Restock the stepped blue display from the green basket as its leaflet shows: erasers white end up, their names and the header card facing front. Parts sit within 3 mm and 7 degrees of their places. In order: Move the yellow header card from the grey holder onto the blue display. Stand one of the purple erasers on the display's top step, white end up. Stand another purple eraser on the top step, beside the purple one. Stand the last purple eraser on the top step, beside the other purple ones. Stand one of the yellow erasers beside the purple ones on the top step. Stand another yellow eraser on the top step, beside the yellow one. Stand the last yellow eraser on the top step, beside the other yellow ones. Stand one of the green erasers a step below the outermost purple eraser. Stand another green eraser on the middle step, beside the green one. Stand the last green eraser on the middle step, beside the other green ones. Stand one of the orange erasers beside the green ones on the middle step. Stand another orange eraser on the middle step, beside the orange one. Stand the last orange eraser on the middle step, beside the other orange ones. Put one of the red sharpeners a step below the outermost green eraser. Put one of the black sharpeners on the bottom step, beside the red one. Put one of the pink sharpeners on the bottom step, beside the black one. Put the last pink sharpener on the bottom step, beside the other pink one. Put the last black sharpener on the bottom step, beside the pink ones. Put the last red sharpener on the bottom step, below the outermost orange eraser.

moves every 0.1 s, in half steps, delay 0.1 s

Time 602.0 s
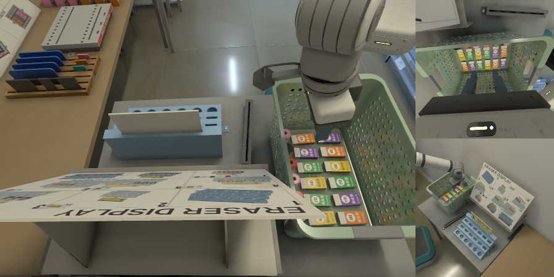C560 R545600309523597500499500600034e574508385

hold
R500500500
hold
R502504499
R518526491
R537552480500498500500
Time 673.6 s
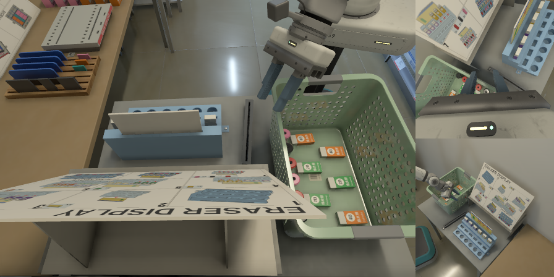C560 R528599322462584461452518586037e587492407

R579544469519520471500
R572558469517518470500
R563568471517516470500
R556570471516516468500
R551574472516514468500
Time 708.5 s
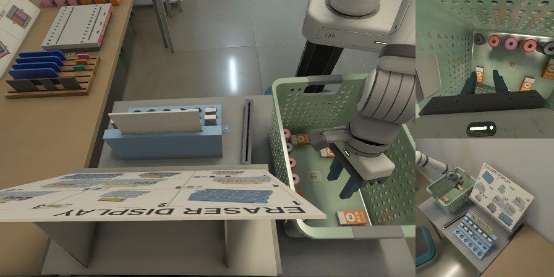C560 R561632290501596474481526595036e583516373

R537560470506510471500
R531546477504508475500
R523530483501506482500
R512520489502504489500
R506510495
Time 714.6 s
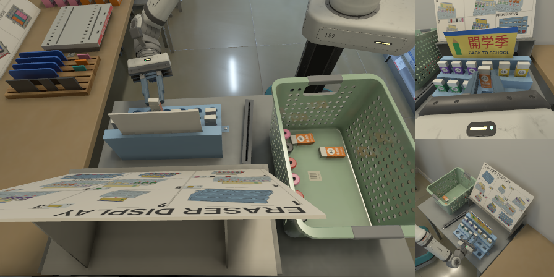C560 R455625348519525405402500481027e515552421

hold
R500502500500498500500
hold
R500500500
hold
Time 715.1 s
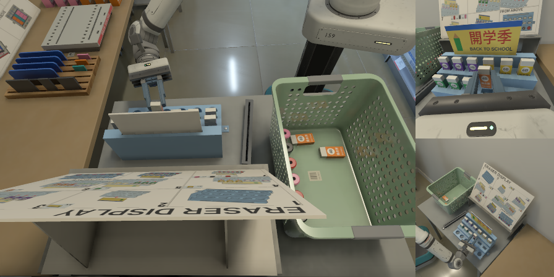C560 R455627348522524406403500477027e514556421

hold
hold
R500510503500498497500
R498520504
R498522504500498497500
R500516500
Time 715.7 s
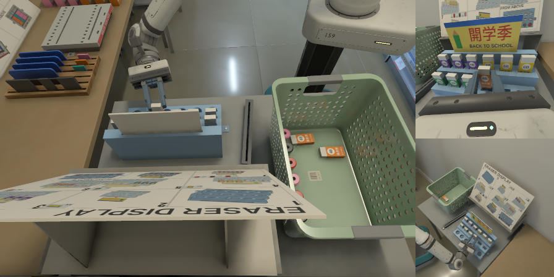C560 R455630349524524406403502476027e513559421

R500510500
R500512500
R500518500
R500520500
R500518500
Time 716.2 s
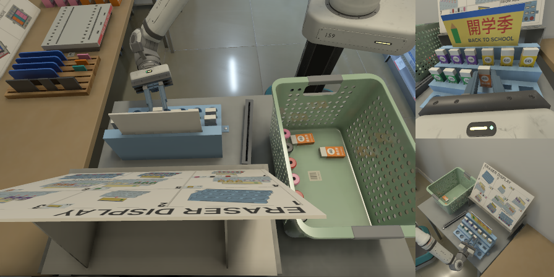C560 R455634349524524406403502476027e512562421

R500514500
R500510500
hold
hold
R500500500500500500510
hold
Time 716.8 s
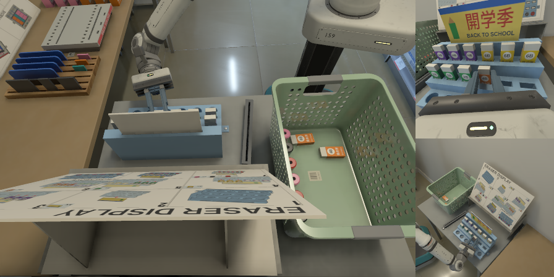C560 R455637349524524406403502476027e512564420

hold
hold
hold
hold
R497482520
R495464536500502500500
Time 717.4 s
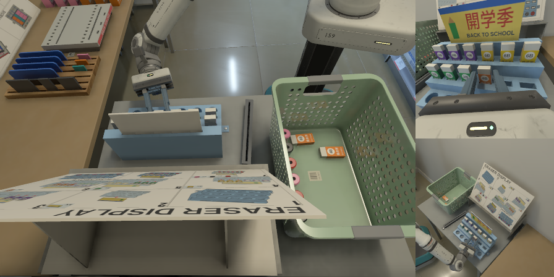C560 R455637349524524406403502475037e512563421

R506450535503512498500
R524446519508522494500
R545448497511528492500
R556458481512532493500
R563468471515534494500
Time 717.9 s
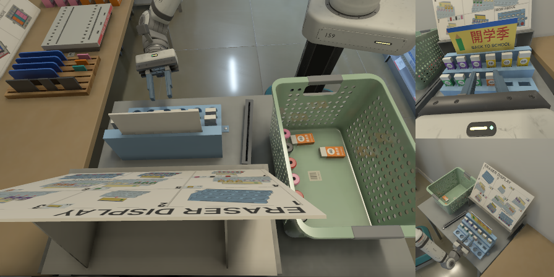C560 R461624354508529405400507494037e521537423

R566472468517536493500
R569472469517534493500
R571472468517534493500
R571474468517534493500
R573474468518534491500
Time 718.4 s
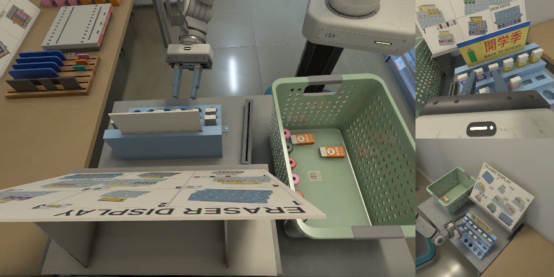C560 R477616346482542411404511525037e538516417

R576472471517532490500
R578470474519530489500
R581468475519530486500
R583466474519530481500
R585468477519528479500
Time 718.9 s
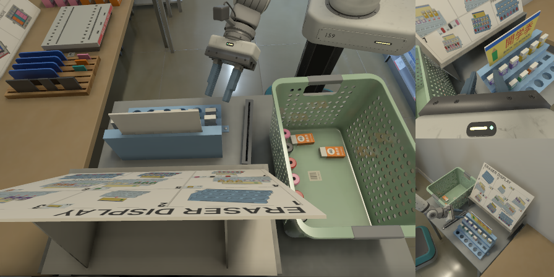C560 R501608337461560430419514557037e569496412

R585468480519526479500
R585470480518526477500
R585474480518524477500
R583484481518524477500
R581498482518524474500
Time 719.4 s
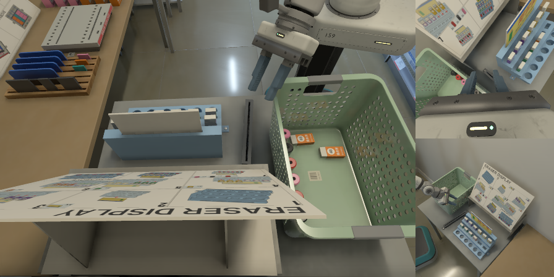C560 R521600332461577450438518576037e585490414

R577514483518524474500
R573530484517522473500
R564546485517520473500
R558558487519520471500
R555566487517520470500
